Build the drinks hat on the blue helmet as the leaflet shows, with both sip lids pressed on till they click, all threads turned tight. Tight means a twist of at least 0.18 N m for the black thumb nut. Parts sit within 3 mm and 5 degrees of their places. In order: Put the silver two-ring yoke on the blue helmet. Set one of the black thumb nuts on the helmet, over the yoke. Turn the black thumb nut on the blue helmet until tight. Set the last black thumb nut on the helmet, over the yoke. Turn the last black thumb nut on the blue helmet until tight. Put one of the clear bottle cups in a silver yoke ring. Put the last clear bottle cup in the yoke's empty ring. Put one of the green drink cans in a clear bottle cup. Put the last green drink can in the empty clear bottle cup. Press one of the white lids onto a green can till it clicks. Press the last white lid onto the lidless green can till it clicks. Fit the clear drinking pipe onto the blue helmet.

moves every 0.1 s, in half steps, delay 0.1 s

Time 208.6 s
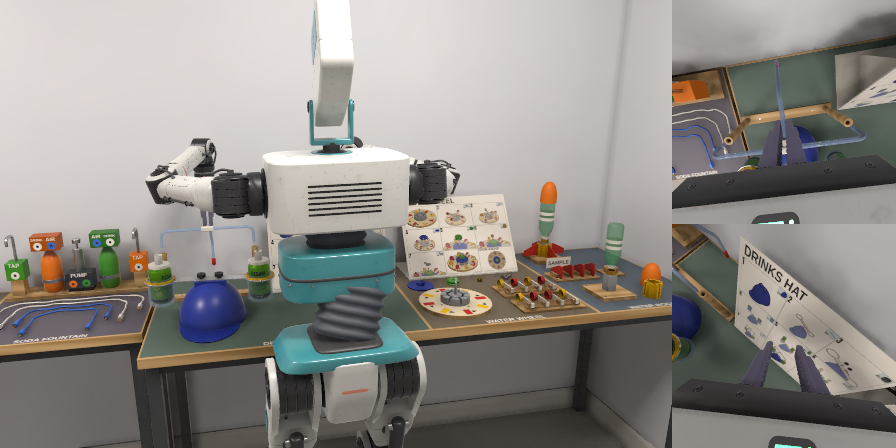C515 R490612697471591531573500569041e578574655 L390615682500600500599500515007e381567610

L488440467500544500500e477454472
L486458461500552500500e471458464
L489468462500554500500e474466465
L492476462499554498500e477478465
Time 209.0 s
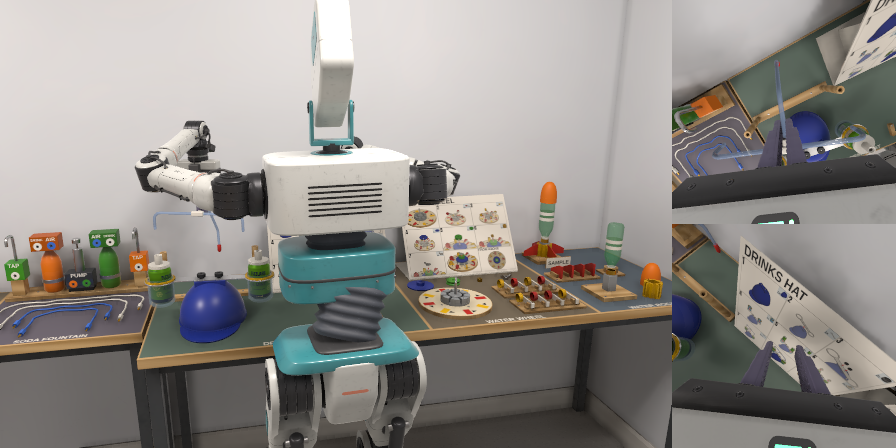C515 R490612697471591531573500569041e578574655 L387602675500600501598500481007e377558604

L492482460499556498500e477488465
L493484461500556500500e478484464
L496486462500554500500e482486469
L496488462499554498500e482494466
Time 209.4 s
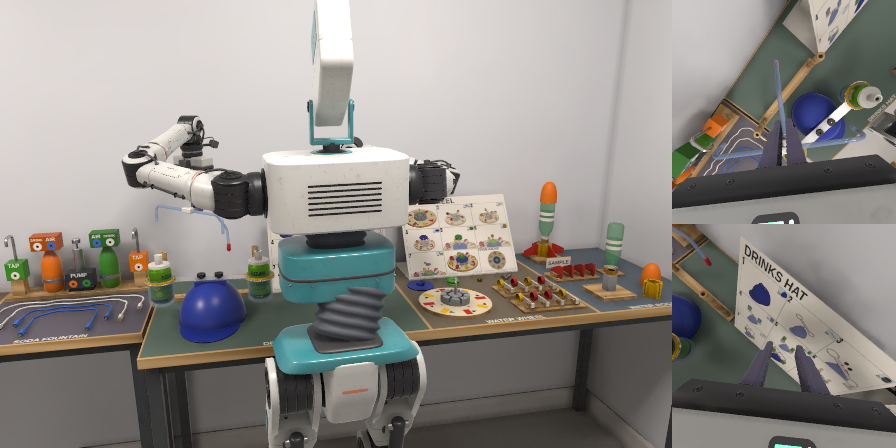C515 R490613696471591531573500569041e578574655 L386598667500600501582501443007e372553596

L499490462499554498500
L502492463500554500500
L502492463500556500500
L502494463499556498500
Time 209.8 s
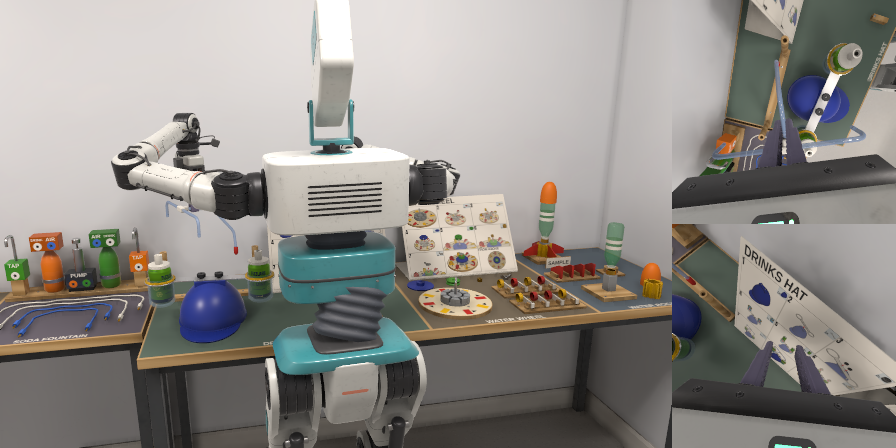C515 R490612697471591531573500569041e578574655 L386596658501600501552501414007e368553589

L504496463499554498500
L507498464499554498500
L507498464499554498500
L507498464499554498500
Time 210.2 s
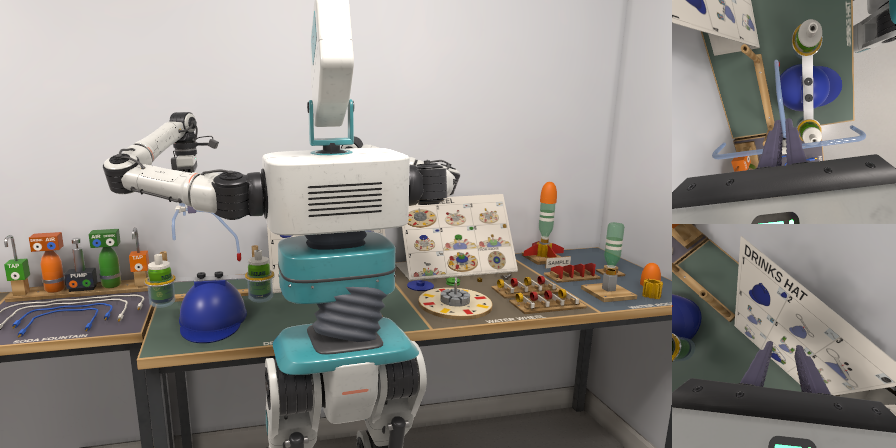C515 R490612697471591531573500569041e578574655 L387595650502600500512500401007e365554583

L510498464500554500500
L513500465500556500500
L513500465499556498500
L515502466497554499500
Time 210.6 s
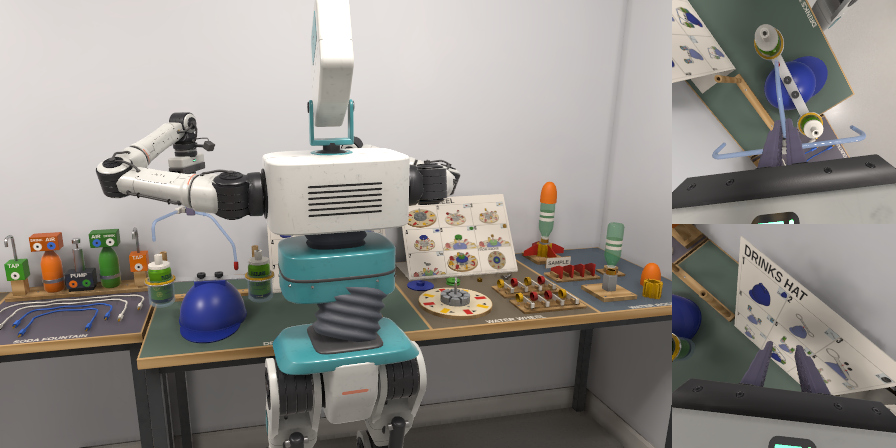C515 R490612697471591531573500569041e578574655 L389595642502600500470500405007e363555578

L515504466497554499500
L517504464499554498500
L518504466499554498500e494498477
L521506467500554500500
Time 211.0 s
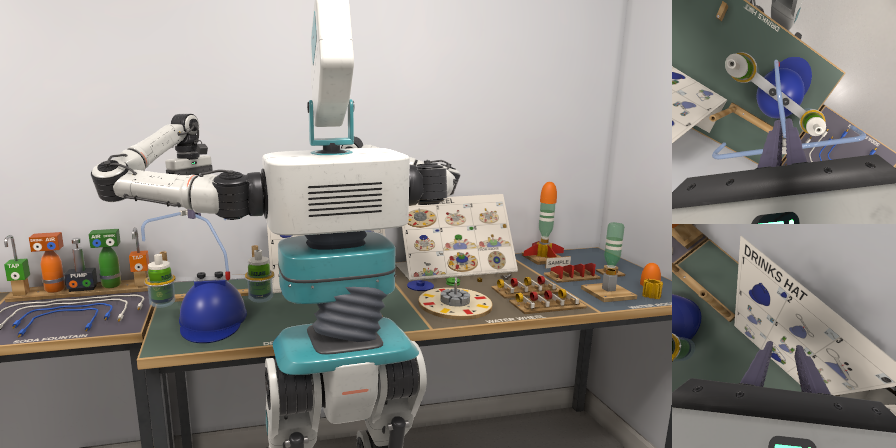C515 R490612697471591531573500569041e578574655 L393596635502600498434500425007e362557574

L524506467499556498500
L524510467497556499500
L522512468497554499500
L525518469499552498500
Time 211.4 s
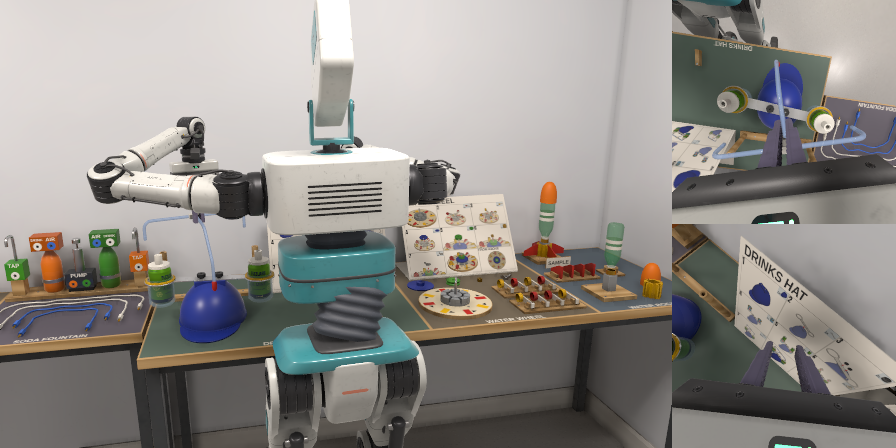C515 R490613697471591531573500569041e578574655 L398598627501600496409499459007e361557570

L524524472499546498500
L518532481500534500500
L509534489500520500500
L504524495
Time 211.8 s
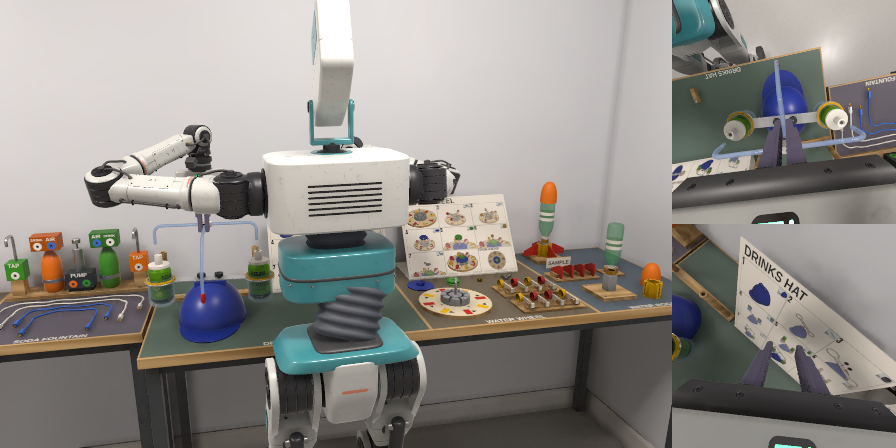C515 R490612697471591531573500569041e578574655 L402604622500600496401499488007e360559567

L502508499500502500500
L500500500
hold
hold
L498516501e498496494
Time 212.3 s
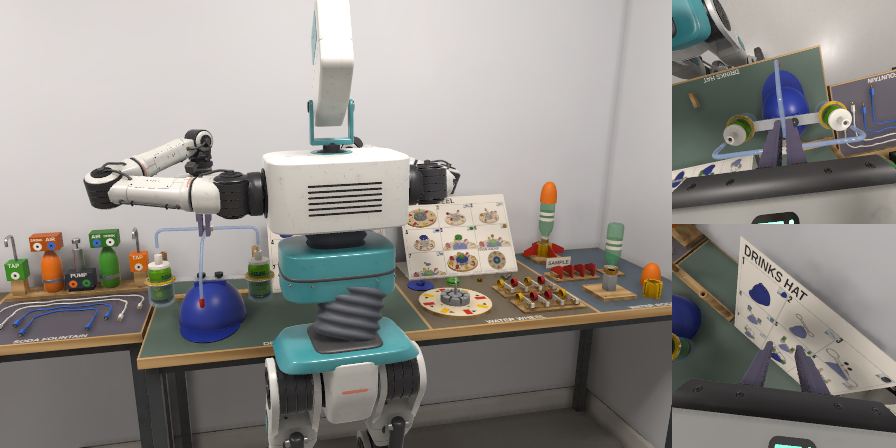C515 R490612697471591531573500569041e578574655 L402606622500600496400500491007e360560566

L498532501499498498500e500498493
L500534500
L500526500
L500522500
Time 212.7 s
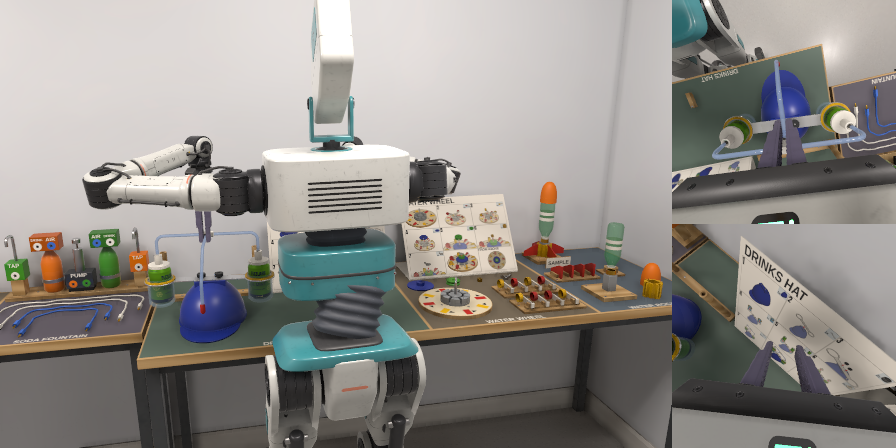C515 R490613696471591531573500569041e579573655 L402611622501600495401500490007e360560565

L500522500
L500522500
L500520500
L500512500
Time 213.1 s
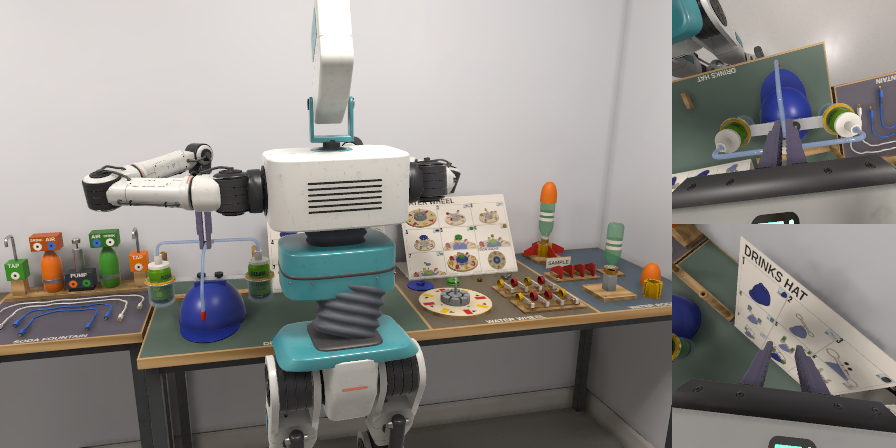C515 R490612697471591531573500569041e579573655 L402616622501600495401500490007e360561564

L500504500
hold
hold
L500500500500500500527
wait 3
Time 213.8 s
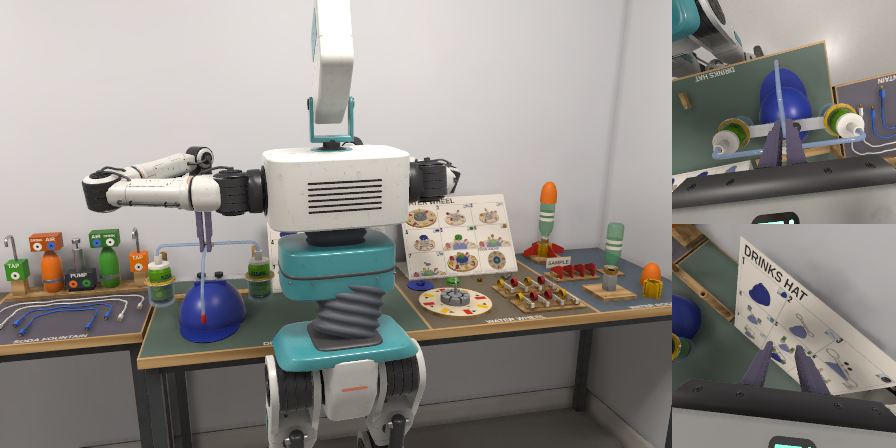C515 R490612697471591531573500569041e579573655 L402618622501600495401500490007e360562564

hold
hold
hold
hold
L500476500
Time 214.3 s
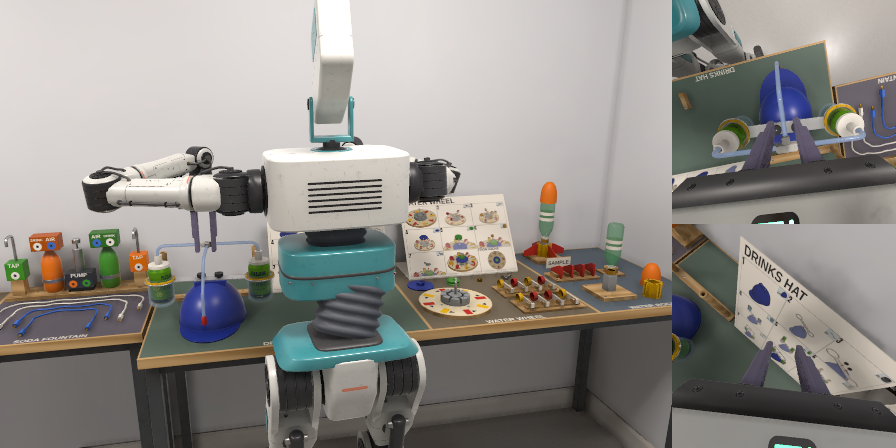C515 R490612697471591531573500569041e579573655 L402618622501600495401500490034e360562564

L497452499500500500540
L488444493501496502500
L476448482505492504500
L452458465510486508500
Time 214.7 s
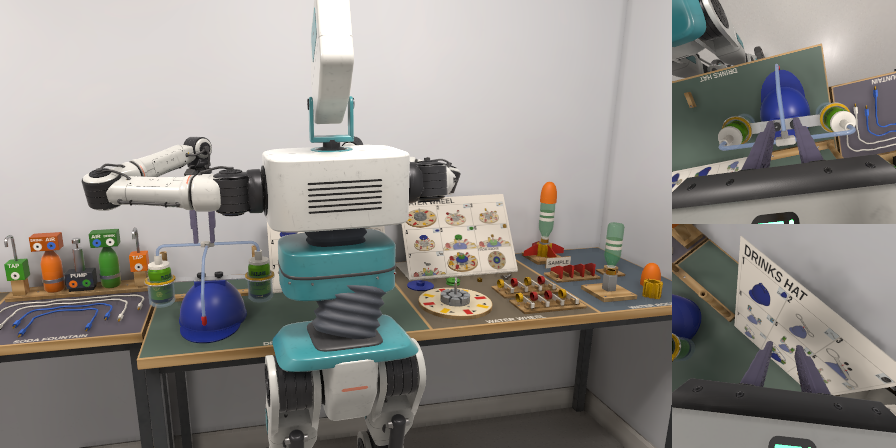C515 R490613697471591531573500569041e579573655 L401609621500600496401500489034e360560564

L428472447513478513500
L414482437514474514500
L412488434513472516500
L411494435514472517500
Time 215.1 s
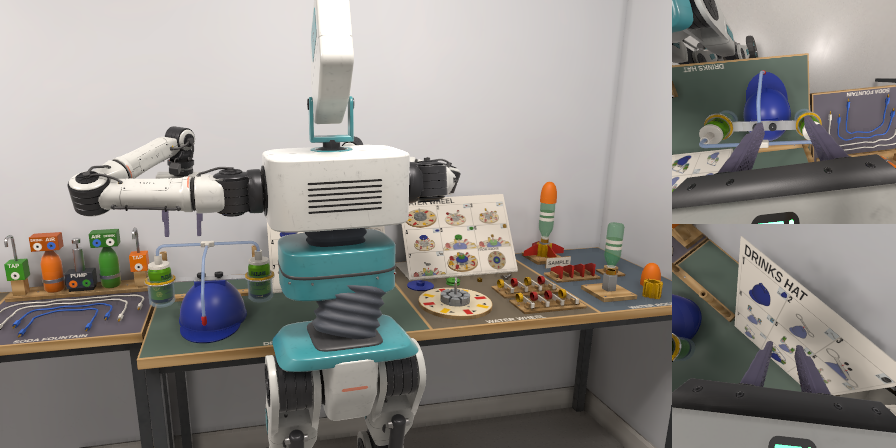C515 R490612697471591531573500569041e579573655 L387602611492600505404494474074e360559544

Re500500500 L411496435512472518500e537514391
L410498430511472519500
L411500432511472519500e551504403
L412500434509474521500e556494414
